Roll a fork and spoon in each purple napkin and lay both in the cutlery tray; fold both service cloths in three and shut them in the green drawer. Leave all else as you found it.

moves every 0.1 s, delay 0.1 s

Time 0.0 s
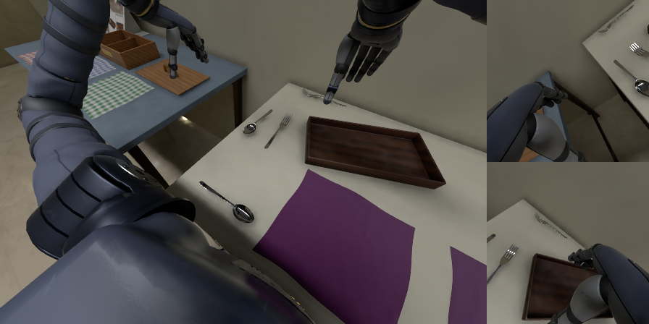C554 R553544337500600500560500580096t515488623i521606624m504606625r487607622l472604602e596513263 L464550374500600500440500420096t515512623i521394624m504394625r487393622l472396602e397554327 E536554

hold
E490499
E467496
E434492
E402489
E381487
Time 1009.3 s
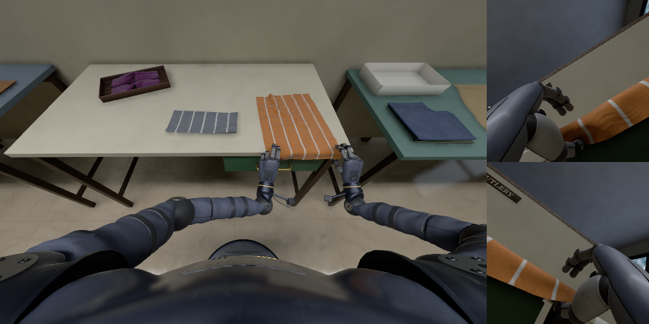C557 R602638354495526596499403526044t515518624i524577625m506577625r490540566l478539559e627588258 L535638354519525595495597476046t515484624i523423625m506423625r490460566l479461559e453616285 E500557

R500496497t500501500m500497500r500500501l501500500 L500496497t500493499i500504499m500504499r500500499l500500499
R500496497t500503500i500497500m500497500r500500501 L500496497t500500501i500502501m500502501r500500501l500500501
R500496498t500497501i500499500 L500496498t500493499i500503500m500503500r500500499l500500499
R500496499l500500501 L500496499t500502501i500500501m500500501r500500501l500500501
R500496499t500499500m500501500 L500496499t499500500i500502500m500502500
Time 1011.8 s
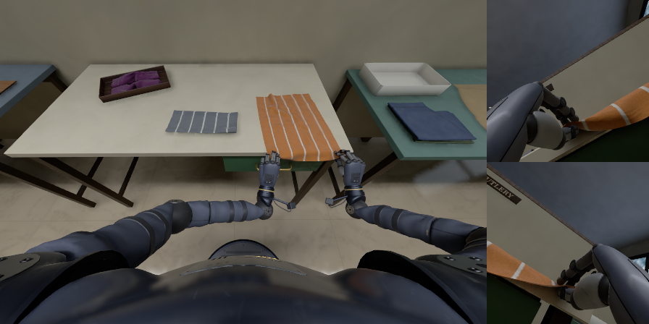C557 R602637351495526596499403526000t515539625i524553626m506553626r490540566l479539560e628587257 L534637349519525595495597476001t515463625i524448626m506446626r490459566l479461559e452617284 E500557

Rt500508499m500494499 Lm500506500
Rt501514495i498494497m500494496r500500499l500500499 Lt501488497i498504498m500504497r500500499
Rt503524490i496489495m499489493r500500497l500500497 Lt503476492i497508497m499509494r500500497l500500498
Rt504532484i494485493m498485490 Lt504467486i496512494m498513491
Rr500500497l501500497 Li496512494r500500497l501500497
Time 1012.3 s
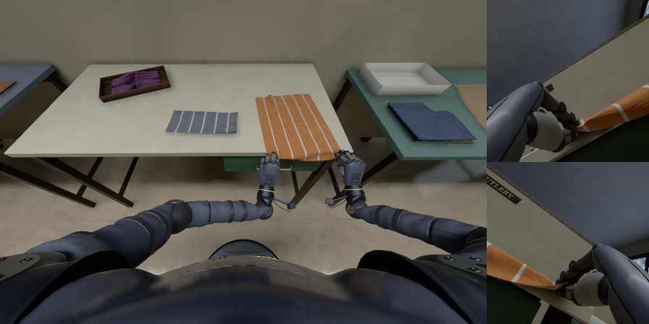C557 R602637351495526596499403526000t514541625i524549625m507552626r490540565l479539559e628587257 L534637349519525595495597476000t514465625i523453625m507450626r490459565l479461559e452617284 E500557

Rr500500497 Lr500500497
Ri493488495l501501498 Li498515493r500500497l501499498
Rr500500497l500501498 Lr500500497l500500498
Rl500500498 Lr500500497l500500498
Rr500501497l500500498 Ll500500498
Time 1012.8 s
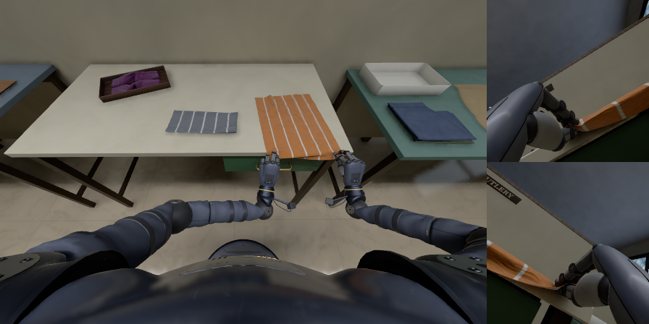C557 R602637351495526596499403526000t514543625i526547625m506551626r490540560l479540555e628587257 L534637349519525595495597476000t513463624i523452625m507450625r490460561l479460555e452617284 E500557

Rl500501498 Li496513494r500499497l500499498
R501497501497500500500r500501498l500501498 L500497501497499500500l500499498
R501491503491499501500r500501498 L499490504491499499500
R501485504488497501500l500501499 L499486506487500499500r500499499l500499499
R500483504487497501500r499501499 L498484506487500500500
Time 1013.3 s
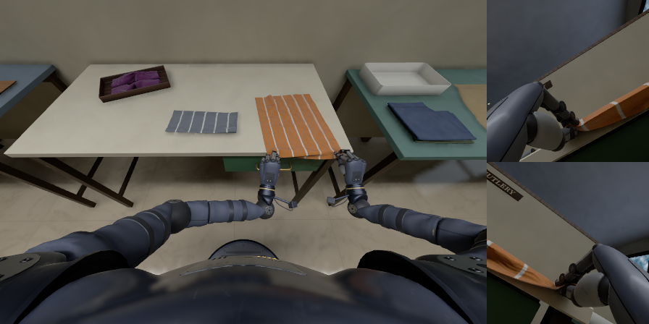C557 R602636351494532595500405532000t514543625i526547625m506551626r490541557l478541552e630583256 L534636350518531593496595470000t513463624i523453625m507450625r490459557l479459552e450617284 E500557

R500484505487497502500r499502499 L499484506487499500500r499499499l500499499
R500485505487497502500 L499485506486499499500r499499499e493497506
R501485505487497501500 L499485506486500499500
R501484505487497501500 L499484507487500500500r500499500
R500488503490498501500 L499488505490500500500
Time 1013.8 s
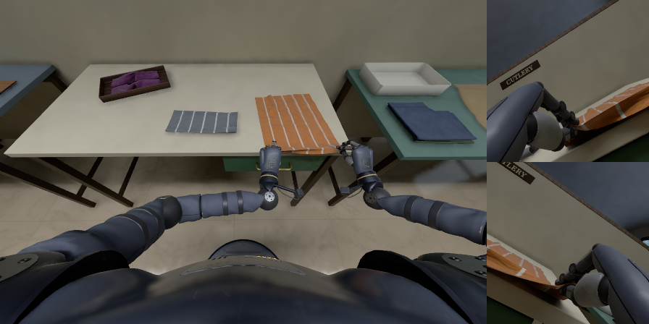C557 R602628354488554583500416554000t514543625i526547625m506551626r490543556l478542551e636568252 L534628353518554582497584446000t513463624i523452625m507450625r490458556l478458551e445616286 E500557

R500495501495499501500 L500494501495500500500
L500499500
hold
hold
R500499500
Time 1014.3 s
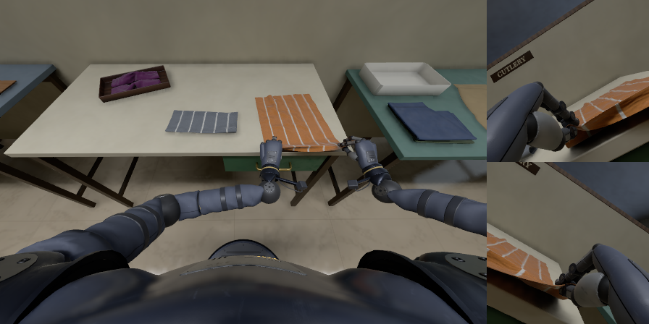C557 R602625354485562577500422562000t514543625i526547625m506551626r490543556l478542551e638563250 L534625354518562577497578438000t513463624i523452625m507450625r490457556l478458551e445615287 E500557

R499492504498500500500 L498493503498500500500
R497481510493499500500 L496481510493501499500
R496473514490498500500 L495472514490501499500
R495469513489497501500 L494470513489501499500e498488516
R495470511489498501500 L494470511489501499500e499486516
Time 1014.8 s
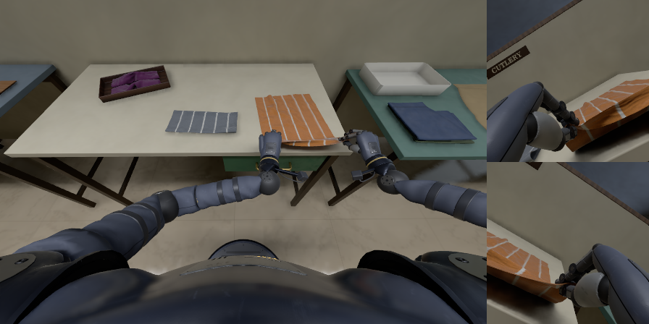C557 R601619358484568571499428569000t514543625i526547625m506551626r490543556l478542551e639559249 L533618358519568571497573431000t513463624i523452625m507450625r490457556l478458551e444613290 E500557

R495472509490498500500 L494472510490501500500e500487514
R495475508491498500500 L495475508491501500500e502489513
R496479506492498501500 L495479506493500500500e502491511
R497483504494499501500 L496482504494500499500
R498485503495499500500 L497484503494501499500
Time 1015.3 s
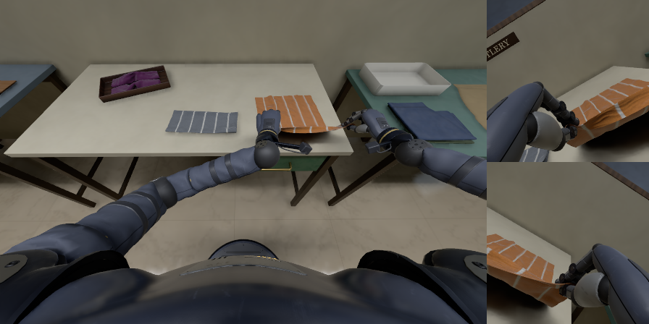C557 R598605363480580557497441581000t514543624i526547625m506551626r490543556l478542551e639552248 L530604362520579557496559419000t513463624i523452625m507450625r490457556l478458551e444607298 E500557

R497485503495499500500 L497485503495501500500
R497484503494499500500 L496484503495501500500
R497484503494499500500 L496483503494500500500
R496483503494499500500 L496483502494500500500
R496482503493499500500 L495481502494501499500
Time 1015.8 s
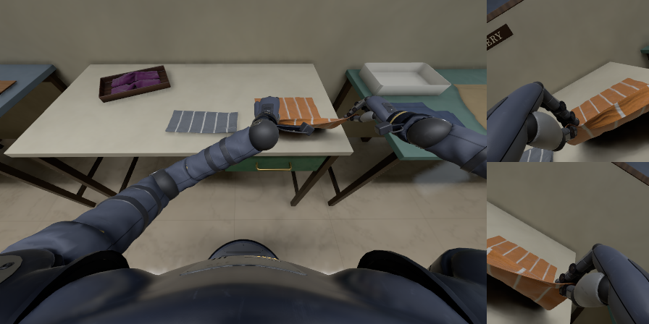C557 R597596364479585548495450586000t514543624i526547625m506551626r490543556l478542551e639550248 L528596364521585548496550413000t513462624i523452625m507450626r490457556l478458551e446603302 E500557

R495476503491498501500 L494475503492501499500e504483513
R493470503489498501500 L493470504490501500500e507478517
R492467502489497500500 L492467503489501500500e508477517
R491466501490497501500 L491467502489501499500e502471519
R491464499492498501500 L491464500492501499500e493464521
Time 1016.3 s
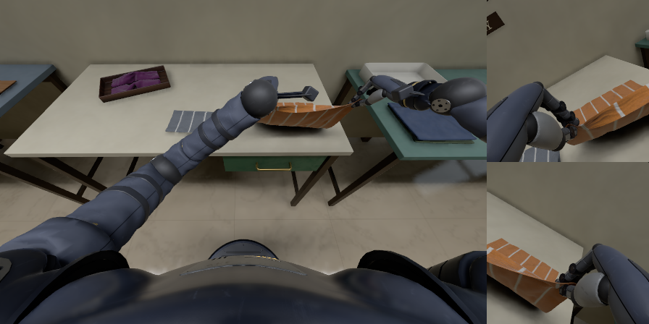C557 R593582365477592532493465593000t514543624i526547625m506551626r490543556l478542551e639549253 L525582365523592533495535406000t513462624i523452625m507450626r490457556l478458551e449593309 E500557

R490462497494499500500 L489461498495501499500e487460521
R489459495495499500500e497491513 L487459495496501499500e482454520
R488457494495499501500e496489514 L487457493495501499500e480448518
R487456492496499501500 L487457492495501499500e479446514
R488459490496499501500 L487459491495501500500e480448509
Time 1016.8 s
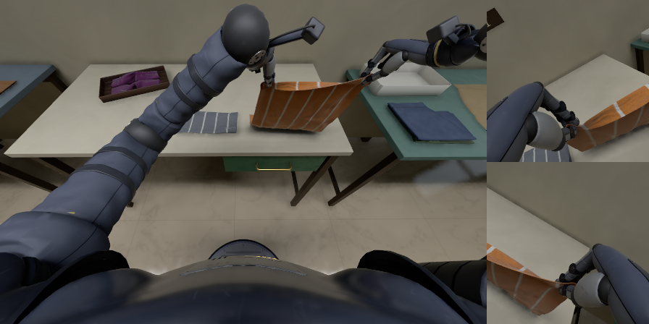C557 R588560363474594520490477597000t514543624i526547625m506551626r490543556l478542551e637545261 L520560363525594522493524403000t513462624i523452625m507450626r490457556l478458551e442570320 E500557

R490462490495499501500 L488462489495501500500e481454504
R492467489495499500500 L490467488495501499500e484459501
R494475488495499500500e497494507 L493475487495501499500e488468499
R496483487495499501500e497497506 L496483487496501499500e490474498
R499489487496499500500 L499488487496502500500e493480498
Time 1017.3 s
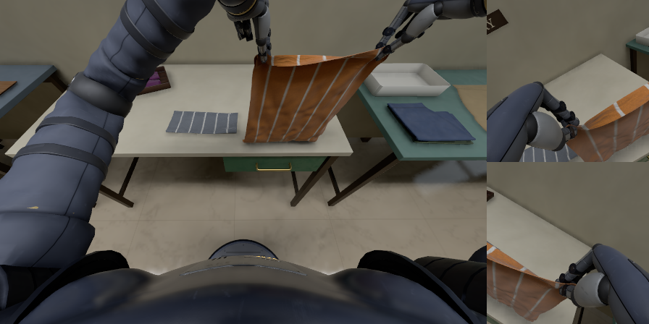C557 R582541357473596512489485598000t514543624i526548625m506551626r490543556l478542551e635539268 L514541356527596513492515401000t513462624i523452625m507450626r490457556l478458551e433545323 E500557

R501493485496498499500 L500492485495502501500e493480497
R501495481495498499500 L500496482495501501500e494482497
R500496479495499500500 L500496480496501500500e493482496
R500497478496499499500 L500497478496501500500e491481495
R501498480496499499500 L500498479496501500500e494485496
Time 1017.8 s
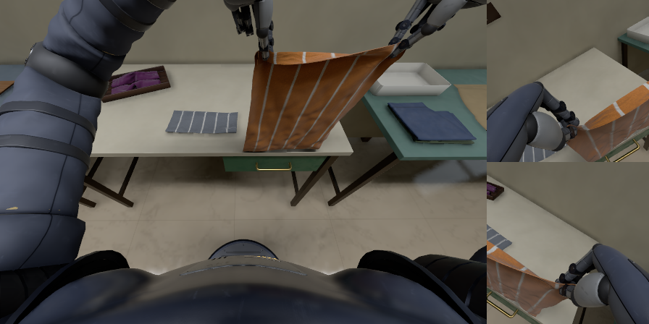C557 R582537347473596503487493599000t514543624i526548625m506551626r490543556l478542551e635538267 L514537347527596504490507401000t513462624i523452625m507450626r490457556l478458551e429534321 E500557

R501498489 L500498488e497492498
hold
R500501501
hold
L499500500
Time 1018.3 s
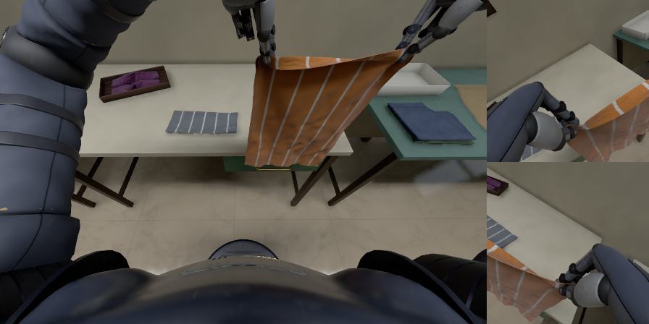C557 R582537341474597499486497599000t514543624i526548625m506551626r490543556l478542551e636538264 L514537341527596501489504401000t513462624i523452625m507450626r490457556l478458551e427530320 E500557

hold
hold
hold
hold
hold
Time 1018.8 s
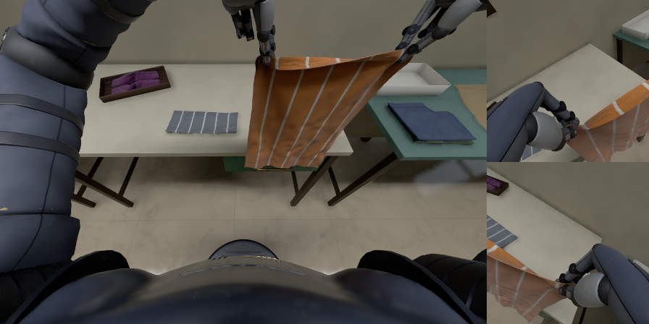C557 R582537342474597499486497599000t514543624i526548625m506551626r490543556l478542551e636538264 L514537341527596501489504401000t513462624i523452625m507450626r490457556l478458551e427530320 E500557

hold
hold
hold
hold
hold
